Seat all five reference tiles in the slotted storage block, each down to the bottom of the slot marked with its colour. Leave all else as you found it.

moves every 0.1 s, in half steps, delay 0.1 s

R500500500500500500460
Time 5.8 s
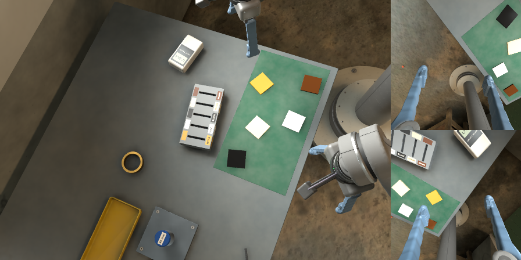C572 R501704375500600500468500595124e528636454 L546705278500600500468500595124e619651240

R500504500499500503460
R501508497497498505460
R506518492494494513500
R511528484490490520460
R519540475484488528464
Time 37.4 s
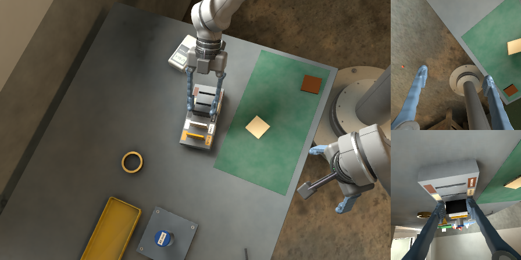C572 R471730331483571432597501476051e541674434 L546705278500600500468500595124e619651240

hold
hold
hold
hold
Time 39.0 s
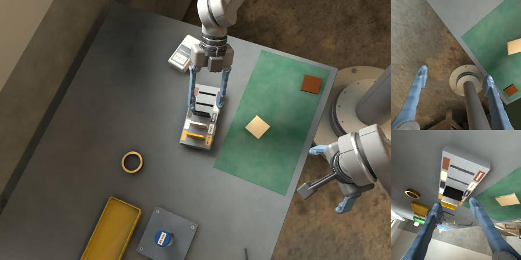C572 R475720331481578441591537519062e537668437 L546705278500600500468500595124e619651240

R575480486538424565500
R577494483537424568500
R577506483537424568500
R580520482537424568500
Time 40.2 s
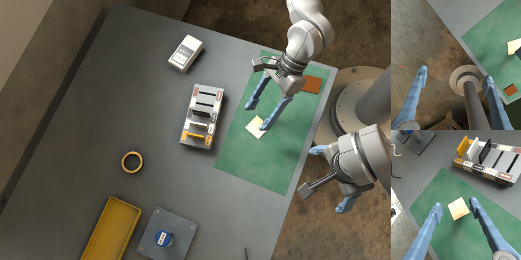C572 R509729323454575452449522583062e537668437 L546705278500600500468500595124e619651240

R506528498516468529500
R502516499509482516500
hold
hold
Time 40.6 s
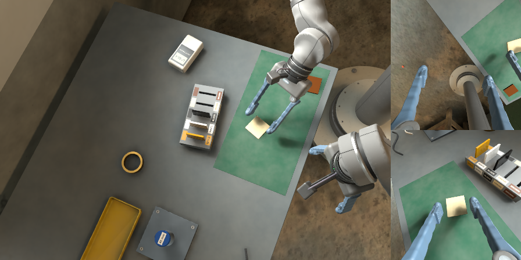C572 R510734322451571450429501571062e537668436 L546705278500600500468500595124e619651240

R500500500
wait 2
R502508499
R503516501
R503522501
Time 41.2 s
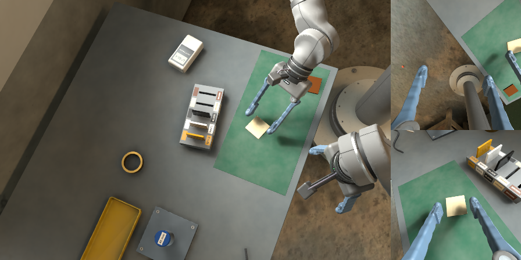C572 R511735322451571450429500570062e537668436 L546705278500600500468500595124e619651240

R503522501
R503518501
R502514499500500500481
R500510500
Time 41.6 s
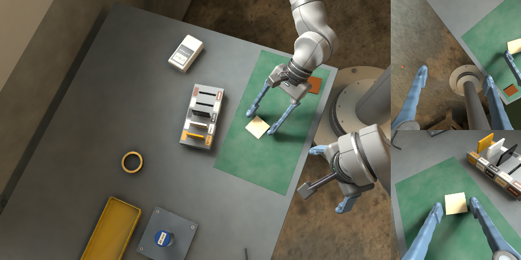C572 R511738322450571450429500570061e538670436 L546705278500600500468500595124e619651240

hold
R500510500500500500500
hold
hold
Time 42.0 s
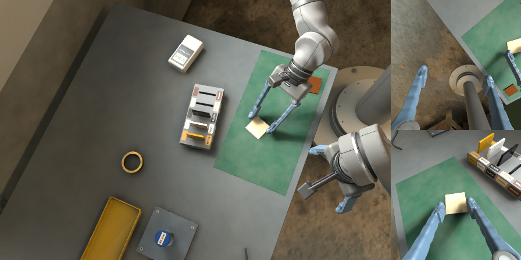C572 R511738322450570449429500570048e538670436 L546705278500600500468500595124e619651240

hold
R497510503500500500493
R497510503500500500504
hold
hold
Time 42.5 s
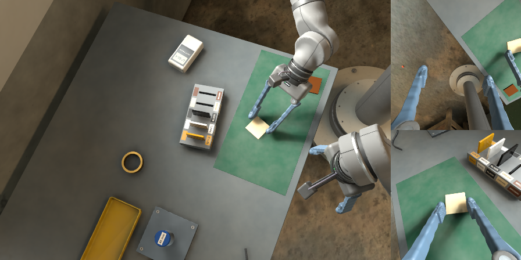C572 R511738322450570449429500570047e538671436 L546705278500600500468500595124e619651240

R497504503
R497494503
R497476503499504496500
R494456502494510489500e487478504
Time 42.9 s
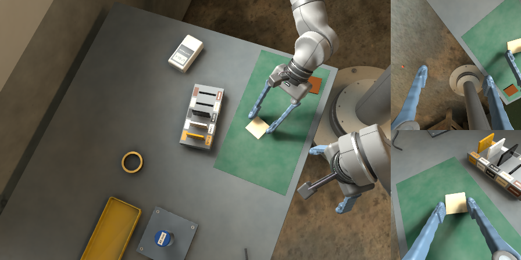C572 R511738322450570449429500570047e538671436 L546705278500600500468500595124e619651240

R491444503489522478500
R482444508483534468500
R475448513477546457500
R465454516474554452500
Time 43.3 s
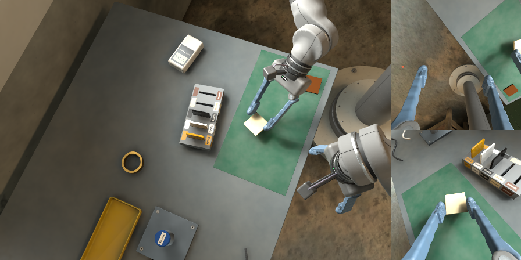C572 R510730323452572450436511577047e536668438 L546705278500600500468500595124e619651240

R456460519472560446500
R448466521469562445500e497490516
R445470525469562445500
R445472525469562445500
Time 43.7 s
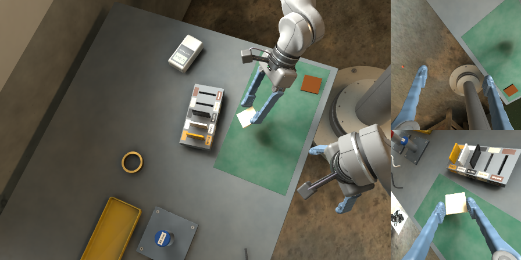C572 R503723326459578453471537588047e536667440 L546705278500600500468500595124e619651240

R445478525469560445500
R445482525469560445500
R445488525469560445500
R445492525469562445500
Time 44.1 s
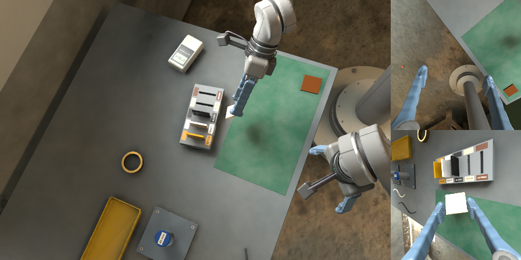C572 R494719330467581452516555582047e536666443 L546705278500600500468500595124e619651240

R447496524469562445500
R447498524470562447500
R449500523470562447500
R450502521468562447500
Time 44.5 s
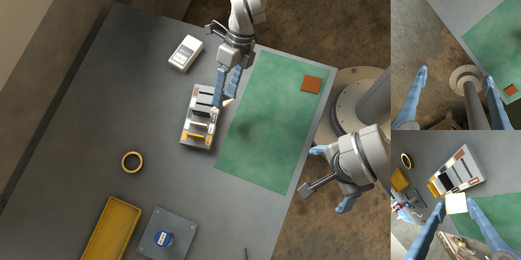C572 R485718334475582448559555559047e536666444 L546705278500600500468500595124e619651240

R452506520467562446500
R454508519467562446500
R459512518469562445500
R466516513470560447500
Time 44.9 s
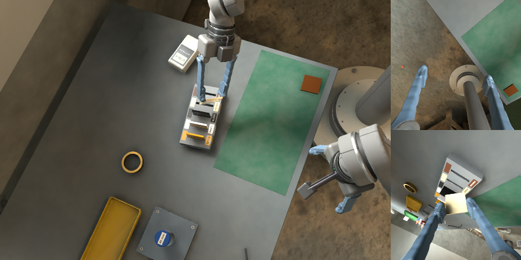C572 R477719337481578441589540524047e537668445 L546705278500600500468500595124e619651240

R476518510473556450500e508512504
R483518506475550456500
R491516505480538466500
R497512503486526477500
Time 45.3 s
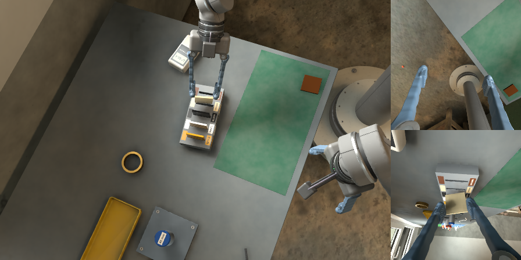C572 R473722339483574435598513488047e539670445 L546705278500600500468500595124e619651240

R498506501491516486500
hold
hold
hold
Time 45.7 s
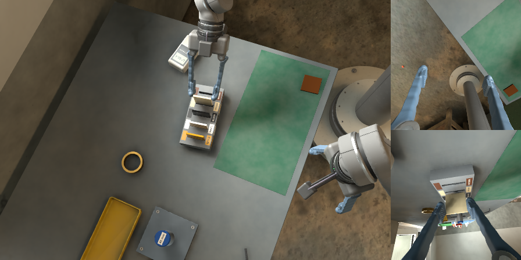C572 R472723340482571432597501476047e540672446 L546705278500600500468500595124e619651240

hold
R502502499502500499500
R504506499
R504508499504500499500
R502510499
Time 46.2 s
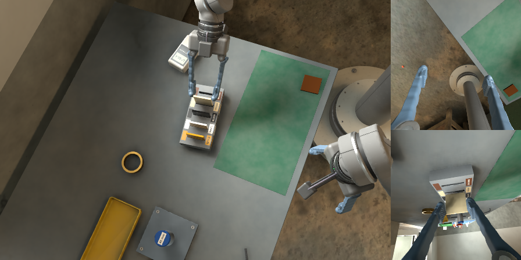C572 R472724340482572432597501476047e540672446 L546705278500600500468500595124e619651240

R500508500
R500508500
R500506500
R500506500
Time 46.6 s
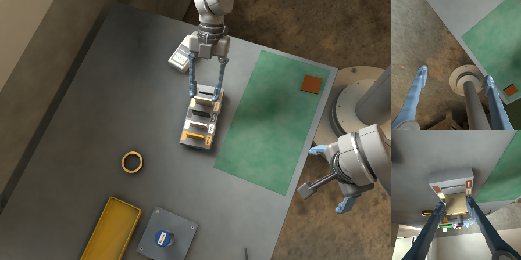C572 R473725339483572433597501476047e540672445 L546705278500600500468500595124e619651240

R500506500
R500506500
R500508500
R500510500
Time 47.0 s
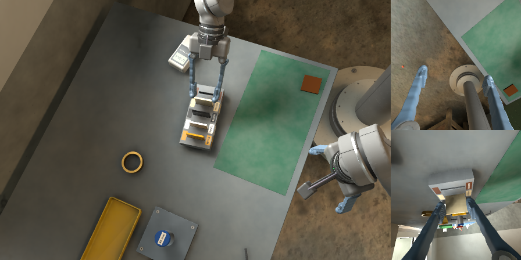C572 R473726339483572433597501476047e540672445 L546705278500600500468500595124e619651240

R501514502
R501514502
R500516500
R500516500
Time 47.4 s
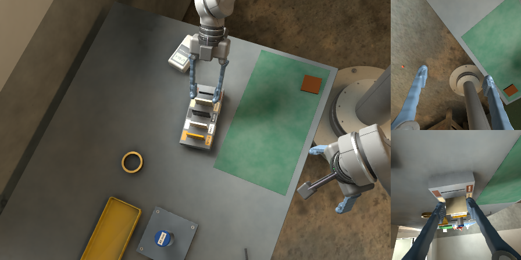C572 R473728340483572433597501476047e540673444 L546705278500600500468500595124e619651240

R500512500500500500514
R500508500
hold
hold
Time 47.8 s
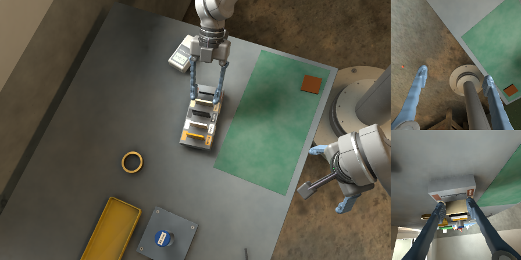C572 R473730340483572433597501476047e541674444 L546705278500600500468500595124e619651240

hold
hold
hold
hold
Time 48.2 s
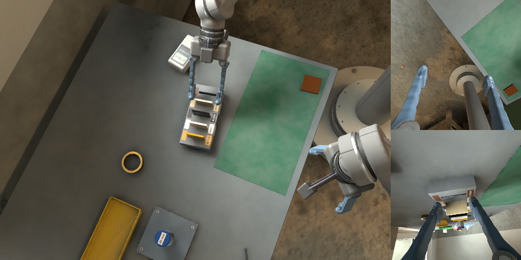C572 R473730340483572433597501476062e541674444 L546705278500600500468500595124e619651240

R500494500502494506500
R498486501504486511500
R498474501508474525500
R501464502510460537500
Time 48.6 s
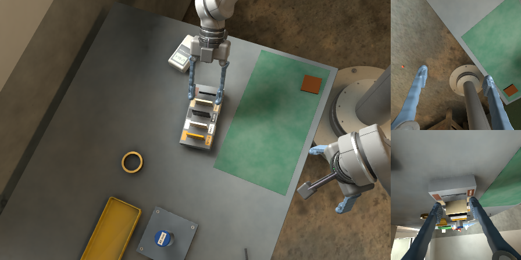C572 R473730340483572433598503479062e541674444 L546705278500600500468500595124e619651240

R516454505514448550500
R533448510518438559500
R560446516519432563500
R585446520519430565500
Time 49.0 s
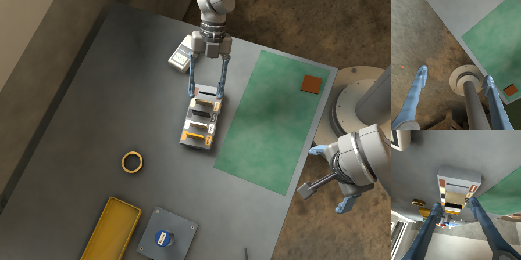C572 R475723340482573434596528505062e540671447 L546705278500600500468500595124e619651240

R605452524519430565500
R618458524519428565500
R626470526521428565500
R630482524521428563500
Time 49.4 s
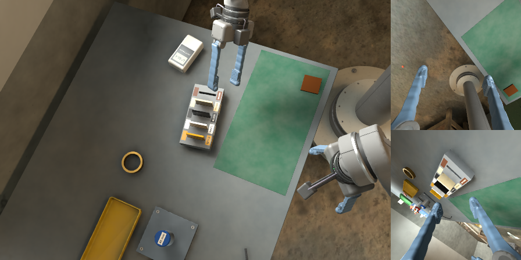C572 R489715344480573435569558543062e542670460 L546705278500600500468500595124e619651240

R633496526519428563500
R633506526519428563500
R635518525519428565500
R634528523519430565500e530506545
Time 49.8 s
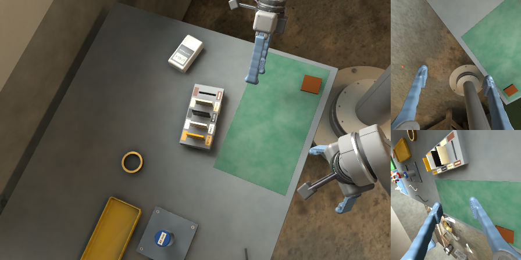C572 R510713348479573435522568570062e546669470 L546705278500600500468500595124e619651240

R634540523519430565500
R631546522519430563500
R621552521519430563500
R604554516519430565500
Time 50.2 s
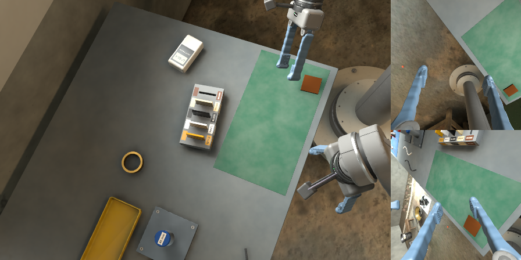C572 R532718352477572435468558575062e552671477 L546705278500600500468500595124e619651240

R580554512519430565500
R557554506519430565500
R534550501519434559500
R518544498518442553500
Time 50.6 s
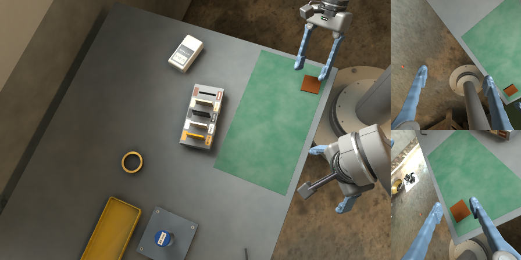C572 R547727354477571434424529558062e556674480 L546705278500600500468500595124e619651240

R508534497513456540500
R504524501509470528500e488490496
R503514501505482515500
hold
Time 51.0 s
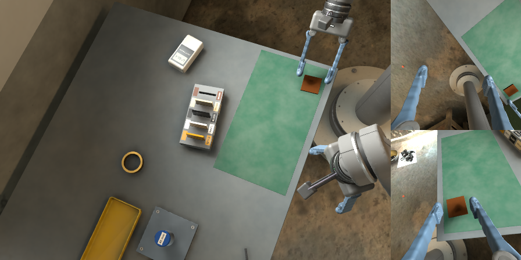C572 R549733353477571433407503536062e555673479 L546705278500600500468500595124e619651240

hold
hold
hold
R501510502
R501518502
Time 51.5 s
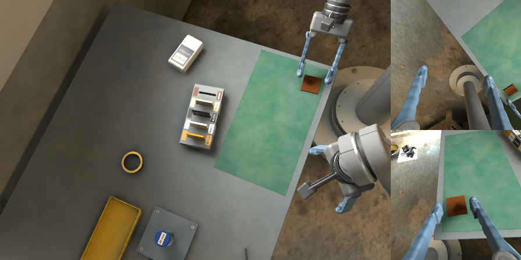C572 R549734353477571433405500532062e554672479 L546705278500600500468500595124e619651240

R501522502
R501522502
R501518502
R501514502500500500481
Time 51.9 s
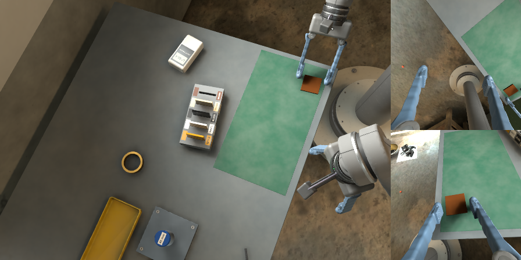C572 R549737354477571433405500532062e555673479 L546705278500600500468500595124e619651240

R500510500
R500512500
hold
hold
